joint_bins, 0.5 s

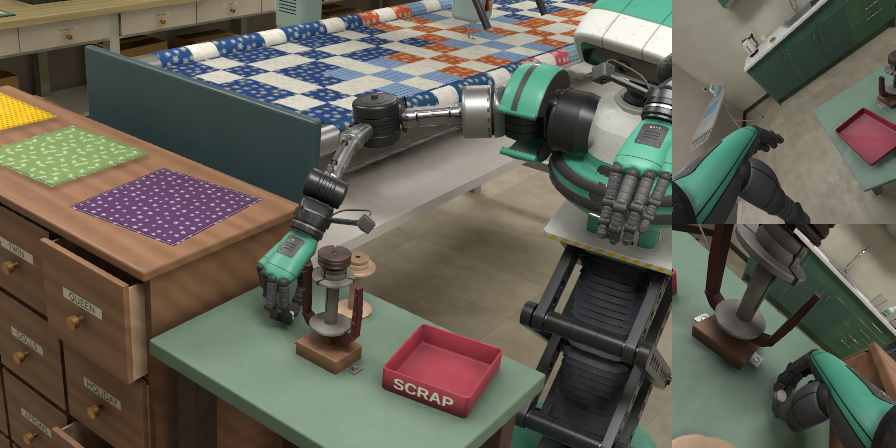R joints 80 66 -72 89 63 -54 31, 629 -377 18, 0 -1 -100, 100 -6 0, 10, tips 15 31 124, 24 56 125, 6 56 125, -10 42 58, -22 41 53. L joints 123 41 -76 105 79 -96 62, 525 102 308, 0 0 -100, -100 0 0, 96, tips 15 12 123, 21 -106 124, 4 -106 125, -13 -107 122, -28 -104 102. Torso joints 172. Base. Camera 1645 346 780, -76 -48 -43, -55 83 6

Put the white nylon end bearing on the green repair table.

128 130 129 130 128 127 129 38 128 122 129 129 133 128 128 132 129 128 129 127 128 128 128 128 128 128 128 128 128 128 255 128 128 128 128 128 128 128 128 128 128 128 128 128 128 128 128 128 128 128
